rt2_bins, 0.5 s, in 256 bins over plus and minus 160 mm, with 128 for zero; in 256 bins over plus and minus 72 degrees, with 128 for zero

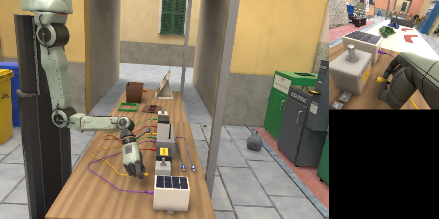R 566 208 35, 30 28 -91, 71 -70 1, 1, tips 23 41 129, 25 68 131, 8 55 74, -14 53 66. Base. Camera 1423 -450 697, -71 64 -29, 65 76 7

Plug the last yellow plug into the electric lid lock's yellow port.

0 141 141 128 123 133 130 255 128 128 128 128 128 128 128 127 129 128 128 129 128 128 128
